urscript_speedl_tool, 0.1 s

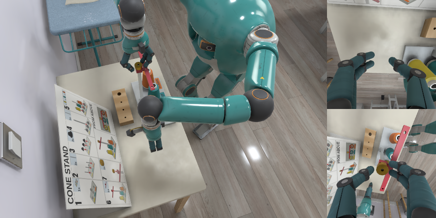R -78 678 564, 0 100 0, 81 0 58, 33, tips 0 -25 145, 12 25 147, -12 25 147. L -23 832 342, 1 100 0, -29 0 96, 32, tips 0 25 145, 12 -24 147, -12 -24 147. Base. Camera 964, 2 87 49, 100 -2 0

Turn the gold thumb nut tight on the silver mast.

speedl(in_tool([-0.005, 0.003, -0.003, 0.01, 0.00, -1.98]), a=5) # right
rq_move(191) # right
set_thumb([0.000, 0.012, 0.000]) # right
set_index([0.000, -0.024, 0.000]) # right
set_middle([0.000, -0.017, 0.000]) # right
speedl(in_tool([0.000, 0.000, 0.000, 0.00, 0.00, 0.00]), a=5) # left
rq_move(190) # left
set_thumb([0.000, 0.000, 0.000]) # left
set_index([0.000, 0.000, 0.000]) # left
set_middle([0.000, 0.000, 0.000]) # left
set_base([0.000, 0.000, 0.00])
